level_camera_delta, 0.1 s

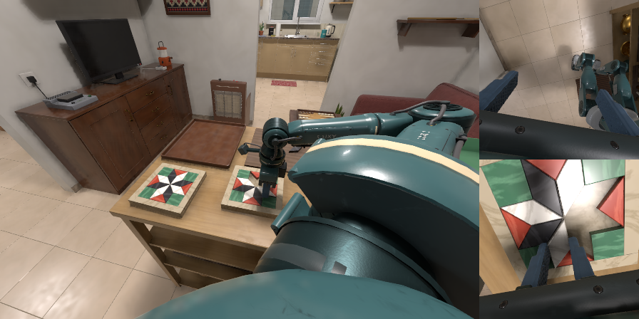R 85 431 363, -1 100 0, 23 1 97, 28. L -436 89 -244, 0 100 0, 64 0 77, 110. Base. Head -50 40. Camera 468, 0 64 77, 100 0 0

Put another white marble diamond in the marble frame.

R500500500500500500492 L500500500 B500500500
